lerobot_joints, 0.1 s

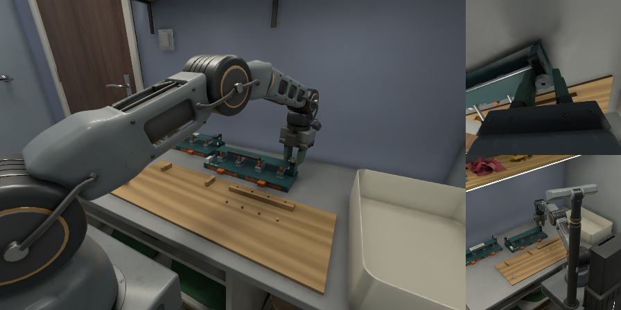R joints 17 62 45 0 73 -2, 659 -181 87, 0 0 -100, -26 -96 0, 33. Torso joints 439. Base. Camera 11 -287 377, 81 42 -41, 46 -89 1
{"j1.pos": 16.9, "j2.pos": 61.9, "j3.pos": 45.0, "j4.pos": 0.1, "j5.pos": 73.0, "j6.pos": -1.7, "grip.pos": 35, "t1.pos": 438.5, "forward.pos": 0.0, "left.pos": 0.0, "turn_left.pos": 0.0}

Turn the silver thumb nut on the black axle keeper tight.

{"j1.pos": 16.8, "j2.pos": 61.9, "j3.pos": 45.0, "j4.pos": -0.2, "j5.pos": 73.1, "j6.pos": -29.0, "grip.pos": 35, "t1.pos": 438.5, "forward.pos": 0.0, "left.pos": 0.0, "turn_left.pos": 0.0}
